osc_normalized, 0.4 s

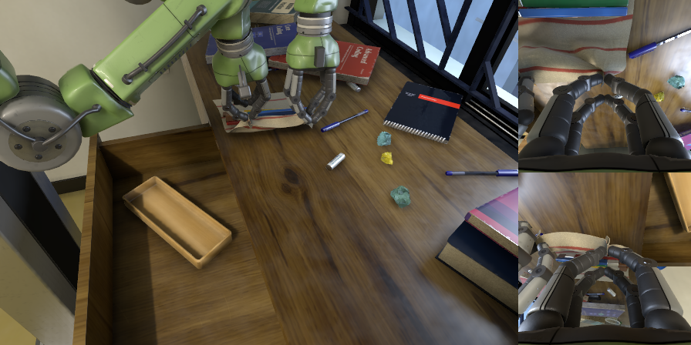R 421 -60 884, 19 24 -95, -97 16 -16, 0, tips 18 -4 148, 18 12 148, -18 5 149, -18 -7 148. L 533 -106 878, -3 -17 -98, 99 -16 0, 0, tips 18 6 148, 18 -10 148, -18 -6 149, -18 5 149. Base. Camera 265 -617 1256, 22 69 -69, 95 -30 0

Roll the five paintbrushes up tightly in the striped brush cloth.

[-0.032, -0.196, -0.252, -0.026, -0.171, 0.006, 1.00, 0.000, 0.000, 0.000, 0.000, 0.000, 0.000, 0.000, 0.000, 0.000, 0.000, 0.000, 0.000, -0.022, -0.181, -0.246, 0.009, 0.008, 0.000, 1.00, 0.000, -0.015, -0.010, 0.000, 0.025, -0.013, 0.000, 0.030, -0.015, 0.000, -0.031, -0.015, 0.000, 0.000, 0.000]
